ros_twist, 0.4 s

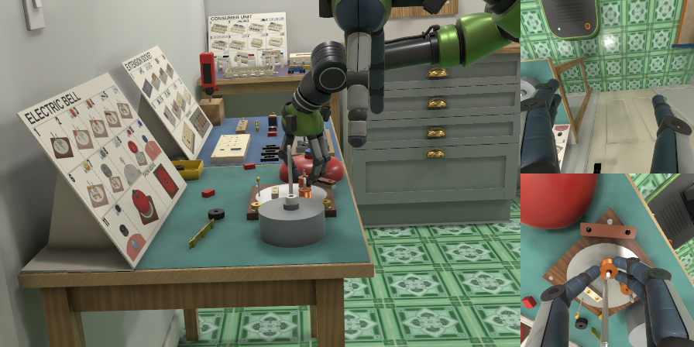R 470 -276 870, 0 0 -100, -81 59 0, 16, tips 0 -18 145, 12 16 146, -12 16 146. L 411 290 1114, 0 0 -100, 17 98 0, 126, tips 0 75 145, 12 -74 147, -12 -74 147. Base. Camera 479 930 1255, 6 -95 -30, -100 -5 -6

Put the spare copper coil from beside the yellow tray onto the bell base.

right_twist: {linear: {x: -0.001, y: 0.001, z: -0.013}, angular: {x: 0.00, y: 0.00, z: 0.00}}
right_gripper: {position: 0.002}
right_thumb: {thumb_x: 0.000, thumb_y: 0.000, thumb_z: 0.000}
right_index: {index_x: 0.000, index_y: 0.000, index_z: 0.000}
right_middle: {middle_x: 0.000, middle_y: 0.000, middle_z: 0.000}
left_twist: {linear: {x: 0.000, y: 0.000, z: 0.000}, angular: {x: 0.00, y: 0.00, z: 0.00}}
left_gripper: {position: 0.126}
left_thumb: {thumb_x: 0.000, thumb_y: 0.000, thumb_z: 0.000}
left_index: {index_x: 0.000, index_y: 0.000, index_z: 0.000}
left_middle: {middle_x: 0.000, middle_y: 0.000, middle_z: 0.000}
cmd_vel: {linear: {x: 0.000, y: 0.000}, angular: {z: 0.000}}
